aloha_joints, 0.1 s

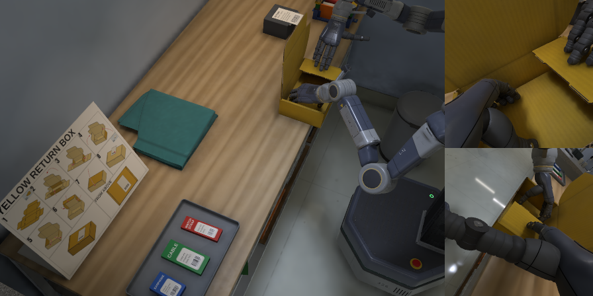R joints 39 60 -56 73 81 -94 -64, 520 -176 875, 0 -4 -100, 4 100 -4, 96, tips 122 1 31, 25 136 105, 10 152 104, -16 138 105, -33 114 95. L joints 35 40 -72 96 26 -65 46, 530 36 819, 1 -31 -95, -99 10 -4, 74, tips 18 -5 125, 21 -94 126, 4 -95 125, -12 -98 121, -28 -95 107. Torso joints 521. Base. Camera 312 1185 2008, 27 -54 -79, -90 -44 -1
[0.616, 0.700, -1.256, 1.678, 0.461, -1.141, 0.794, 0.77, 0.018, -0.005, 0.125, 0.021, -0.094, 0.126, 0.004, -0.095, 0.125, -0.012, -0.098, 0.121, -0.028, -0.095, 0.107, 0.679, 1.041, -0.979, 1.275, 1.422, -1.639, -1.113, 1.00, 0.122, 0.001, 0.031, 0.025, 0.136, 0.105, 0.010, 0.152, 0.104, -0.016, 0.138, 0.105, -0.033, 0.114, 0.095, 0.521, 0.000, 0.000, 0.000]

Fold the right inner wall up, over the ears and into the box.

[0.618, 0.685, -1.267, 1.658, 0.464, -1.129, 0.787, 0.83, 0.015, 0.000, 0.124, 0.021, -0.094, 0.126, 0.004, -0.095, 0.125, -0.012, -0.095, 0.121, -0.028, -0.097, 0.107, 0.678, 1.043, -0.982, 1.275, 1.418, -1.639, -1.107, 1.00, 0.122, 0.000, 0.032, 0.025, 0.132, 0.109, 0.012, 0.150, 0.106, -0.017, 0.140, 0.102, -0.034, 0.115, 0.095, 0.520, 0.000, 0.000, 0.000]
